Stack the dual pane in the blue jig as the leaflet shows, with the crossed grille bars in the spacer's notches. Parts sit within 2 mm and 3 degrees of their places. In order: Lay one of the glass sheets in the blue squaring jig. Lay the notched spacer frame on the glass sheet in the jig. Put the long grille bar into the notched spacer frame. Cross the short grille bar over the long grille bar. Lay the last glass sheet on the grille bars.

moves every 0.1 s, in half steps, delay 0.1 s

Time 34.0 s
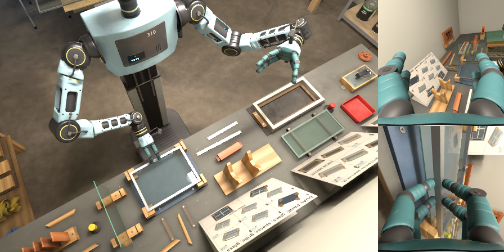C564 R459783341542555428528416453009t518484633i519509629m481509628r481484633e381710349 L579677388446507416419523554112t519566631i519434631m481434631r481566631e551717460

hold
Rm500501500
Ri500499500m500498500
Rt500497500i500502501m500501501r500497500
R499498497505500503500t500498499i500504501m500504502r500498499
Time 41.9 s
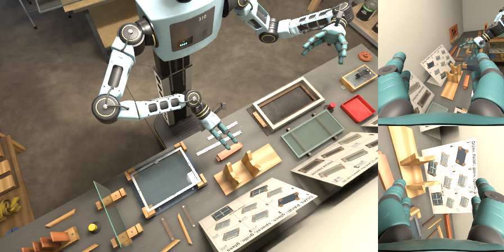C564 R537728344564557448518423438111t518434631i519565631m481566631r481434631e429684355 L626677408447507415418523553112t519566631i519434631m481434631r481566631e598717480

R503498504
hold
hold
hold
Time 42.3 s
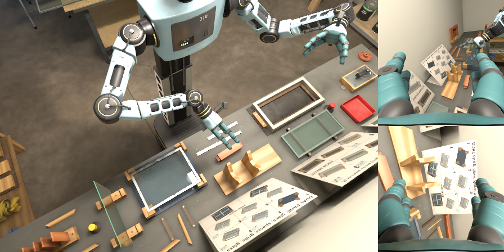C564 R538728344563557448519423438111t518434631i519565631m481566631r481434631e429684354 L627678409447507415418523553112t519566631i519434631m481434631r481566631e598717480

hold
hold
R486514511501500503500t500502500i500498500m500498500r500503500
R470530521504500506500t500512500i500489500m500488500r500512500
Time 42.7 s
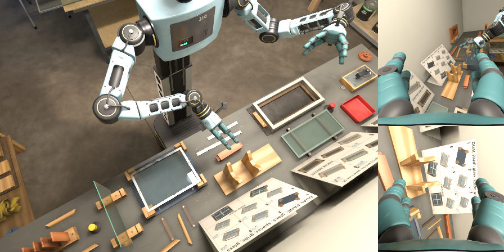C564 R538728344563557448519423438111t518434631i519565631m481566631r481434631e429684355 L627677409447507415418523553112t519566631i519434631m481434631r481566631e598717480

R456546528508500511500t500512500i500489500
R451556530513502515500t500511499i500489499m500489499r500510499
R453566529516502518500t500511499i500490499m500490499r500510499
R457570526518502519500t500512496i500489499m500489498r500511499
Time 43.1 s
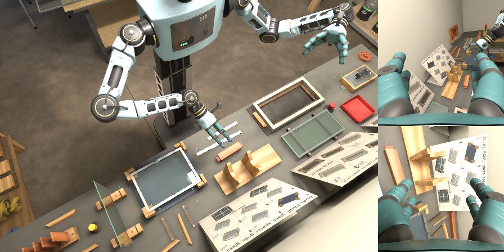C564 R532735349560563451523427435091t518446631i519554631m481554631r481445632e426686356 L627677409447507415418523553112t519566631i519434631m481434631r481566631e598717480

R463572522518500522500t500513489i500488492m500488492r500512493e499506502
R468570521518500524500t500517483i500486487m500486486r500513487e510504498
R476566518519500525500t500514485i500484483m500484483r500516483e518504495
R480564515519502525500t500510489i500487486m500487486r500513486e525506494
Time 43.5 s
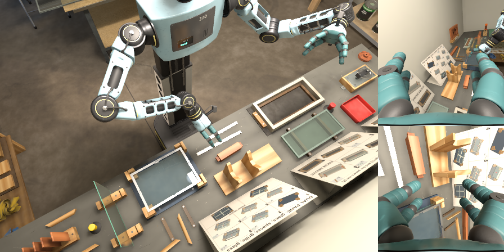C564 R525749353551575458531438428059t519464621i519540625m481539625r481460626e425687357 L627677409447507415418523553112t519566631i519434631m481434631r481566631e598717480

R483558512520500523500t500508494i500490489m500491490r500510489
R485556508520500523500t500508497i500492494m500492494r500509493
R488552507519500525500t500503499i500492497m500492497r500508496
R490550507519502525500t500504500i500497499m500497499r500503499
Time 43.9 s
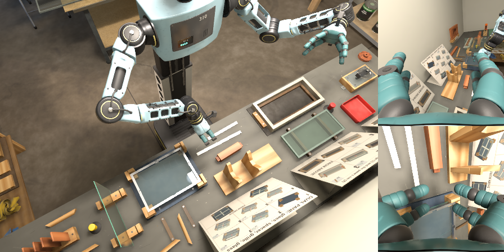C564 R522760355539586468539453421032t519477609i519525610m481525610r481474611e429689356 L627677409447507415418523553112t519566631i519434631m481434631r481566631e598717480

R493548506519502525500t500500499i500498499m500498499r500502499
R495548502519500525500t500503499i500497498m500497498r500503498
R496548500519500525500t500501500i500497500m500498500r500503500
R497546501520500523500t500503499i500496498m500496498r500504498
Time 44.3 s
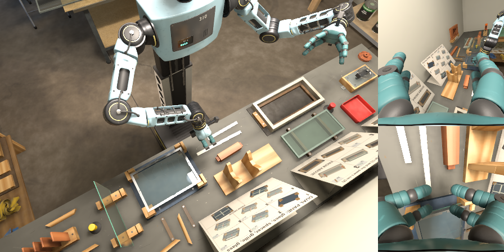C564 R520770356525595479544470415025t519480609i519521609m481521609r481479609e436691355 L627677409447507415418523553112t519566631i519434631m481434631r481566631e598717480

R497544501520502523500t500505497i500493496m500493496r500507496
R497544501520500523500t500500501i500500501m500500501r500500501e550510501
R498544499519500525500i500502502
R500546500517500521500t500497502
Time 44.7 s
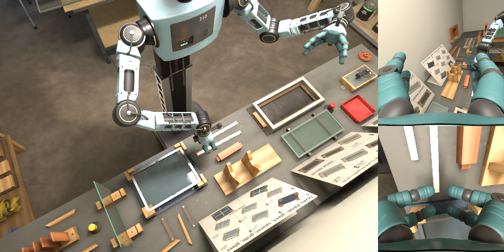C564 R520779357510599492547488413015t519484607i519516607m481516606r481484606e444693355 L627677409447507415418523553112t519566631i519434631m481434631r481566631e598717480

R499556502511500514500
R497562501
R496558500
R496546500
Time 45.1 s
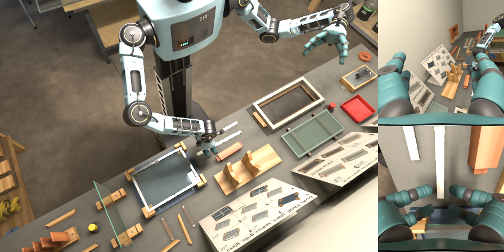C564 R520790357500600500548500412021t519481609i519519609m481519609r481481609e453699358 L627677409447507415418523553112t519566631i519434631m481434631r481566631e598717480

R497528501
hold
hold
hold
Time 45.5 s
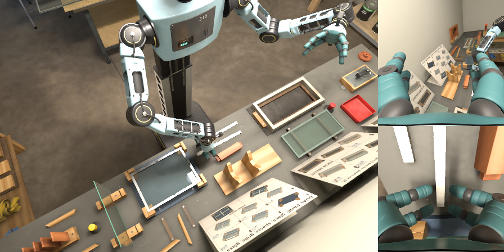C564 R520795357500600500548500412021t519481609i519519609m481519609r481481609e454701359 L627677409447507415418523553112t519566631i519434631m481434631r481566631e598717480

hold
hold
R497498501
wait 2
R497514501502502501500
R498530504
R498536504
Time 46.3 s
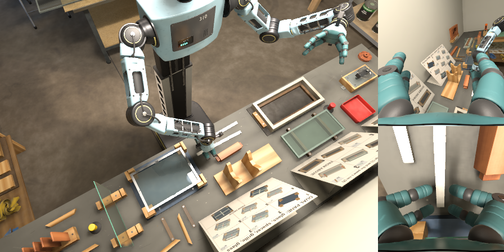C564 R520796357500600500547500412021t519481609i519519609m481519609r481481609e454701359 L627677409447507415418523553112t519566631i519434631m481434631r481566631e598717480

R496532503
R497518501
R497508501
hold
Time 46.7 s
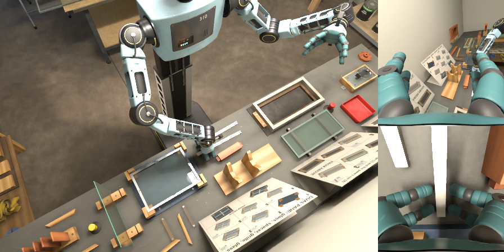C564 R520802357500600501547501412021t519481609i519519609m481519609r481481609e456704361 L627677409447507415418523553112t519566631i519434631m481434631r481566631e598717480

Rt500505500i500495500m500495500r500505500
hold
Rt500505500i500495500m500495500r500505500
Rt500505500i500495500m500495500r500505500
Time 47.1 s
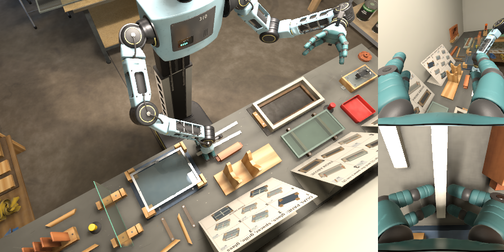C564 R520802357500600501547501412015t519484609i519516609m481516609r481484609e456704361 L627677409447507415418523553112t519566631i519434631m481434631r481566631e598717480

Rt500501500i500495500m500497500r500505500
Rt500501499i500498499m500498499r500502499
Rt500503497i500496496m500496496r500504496
hold
